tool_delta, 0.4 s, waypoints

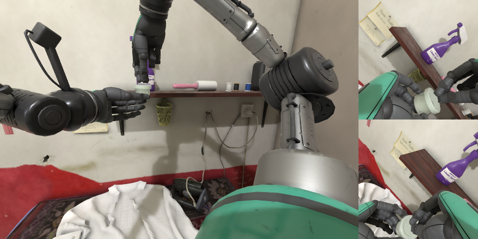R -94 -13 391, 0 100 0, -45 0 89, 0, tips 15 44 124, 24 52 125, 6 50 125, -10 42 56, -22 42 51. L -100 36 383, 78 0 63, 62 -14 -77, 18, tips 14 -29 124, 23 -75 127, 4 -48 124, -12 -53 122, -27 -54 109. Camera 39, 0 25 97, 100 -1 0

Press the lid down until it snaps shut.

R500500500t501511495i499495498m500495497r500500500l501499501 L497500500500499500485t502485496i498516497m500502500r500501500l500501500
